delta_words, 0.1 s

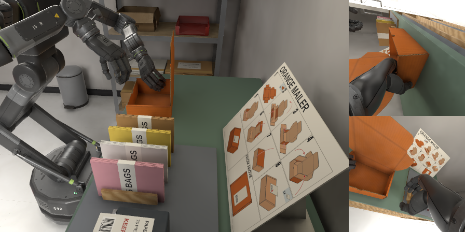R -184 355 743, 0 100 0, 96 0 -28, 37, tips 15 21 124, 21 73 125, 4 73 125, -12 74 122, -28 76 110. L -61 515 981, 69 72 -7, 10 0 99, 10, tips 15 -35 124, 21 -60 125, 4 -59 125, -12 -59 122, -28 -58 109. Base. Camera 1370, 0 56 83, 100 -1 0

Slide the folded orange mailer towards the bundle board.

R right 6 up 3 near 17 cw 14 close 1t500500500i500499500m500500500r500501500l500500500 L left 1 up 13 tipleft 3 open 13t500509500i500492500m500492500r500491500l500490500 B500500500
